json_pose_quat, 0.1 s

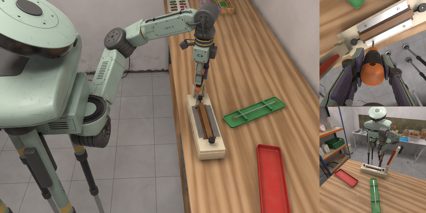R 625 200 242, 0 0 -100, -41 -91 0, 31. Base. Camera 443 -657 889, 2 73 -68, 100 -4 -1
{"arm": {"position": [0.625, 0.200, 0.242], "rotation": [0.002, 0.978, -0.210, 0.000], "gripper": 0.031}, "base": [0.000, 0.000, 0.000]}

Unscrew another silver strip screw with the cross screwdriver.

{"arm": {"position": [0.623, 0.198, 0.242], "rotation": [0.002, 0.898, -0.440, -0.001], "gripper": 0.022}}
